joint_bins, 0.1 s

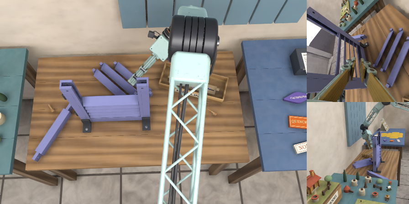R joints 19 67 76 37 81 91, 811 -57 220, -31 73 -61, 61 -34 -71, 16. Torso joints 209. Camera 215 -14 1428, 36 -8 -93, -22 -98 0

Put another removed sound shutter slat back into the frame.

131 135 122 135 125 131 23 128
